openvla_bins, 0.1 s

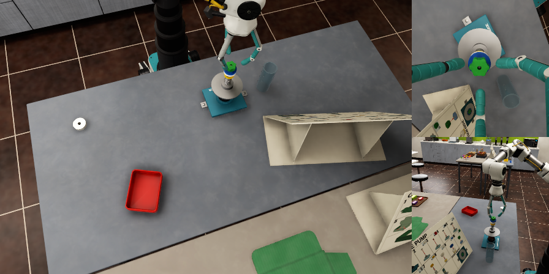R 82 -234 884, -3 37 93, 66 -69 30, 52, tips 0 -33 200, 28 16 200, -28 16 199. Base. Camera 1791, 4 -37 -93

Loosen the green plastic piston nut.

128 130 132 128 128 128 69 128 131 128 125 126 128 131 126 128 128 128 128
